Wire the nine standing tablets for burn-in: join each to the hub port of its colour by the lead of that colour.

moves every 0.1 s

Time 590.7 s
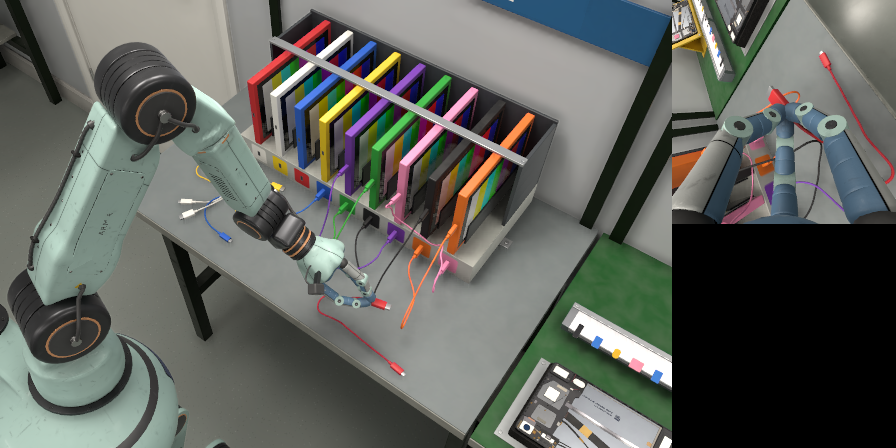C552 R513763416573563473443578527000t500495649i506504649m495505649e442644417

R474466522499497498500
R471468525499497498500
R469471526499497498500
R467474527500496498500
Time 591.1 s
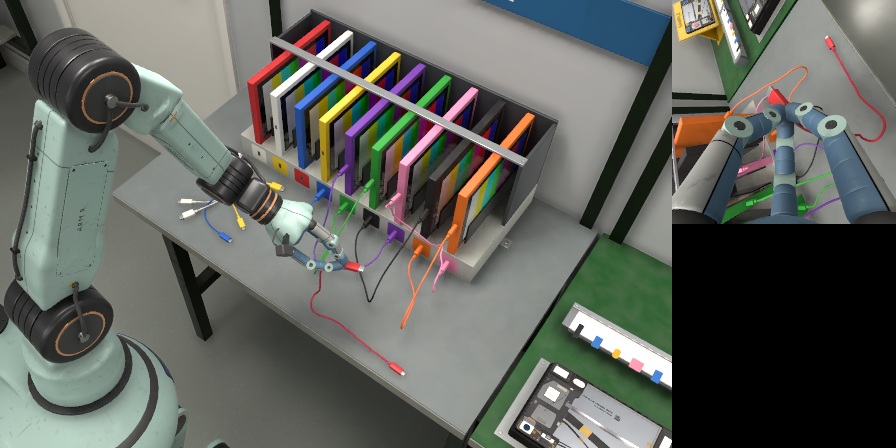C552 R500749427576560476444580523000t500495649i506504649m495505649e426636413

R467478527500496499500
R467480528499495500500
R467483529499494501500
R467485530498493501500
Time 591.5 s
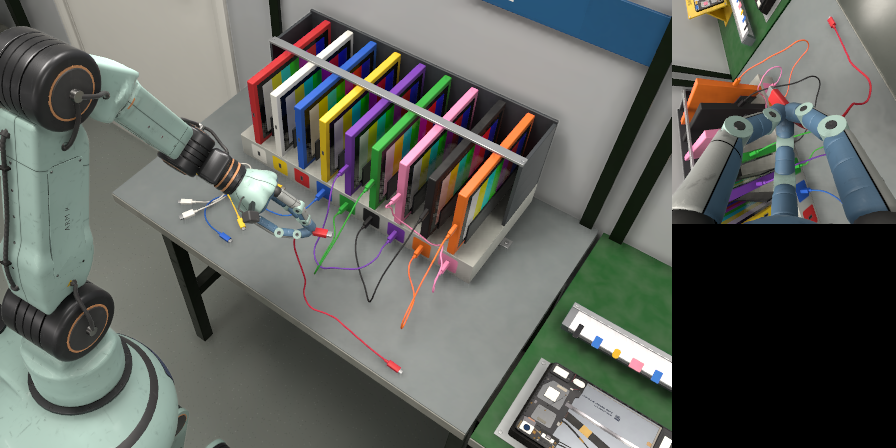C552 R486741439578560482443580517000t500495649i506504649m495505649e416632408

R466487530498492501500
R468490529498492501500
R475493523498494500500
R483496516498496500500
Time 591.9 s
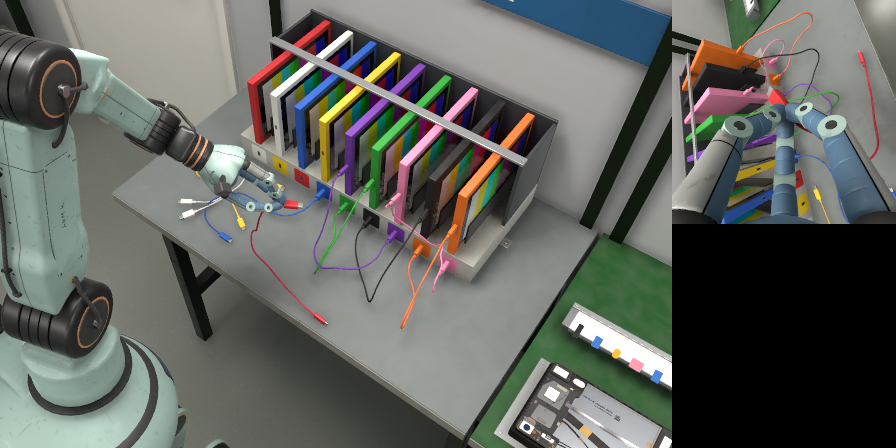C552 R473737450579559488441580509000t500495649i506504649m495505649e411630407

R492499508
R498500503500499501500
R500500500
hold
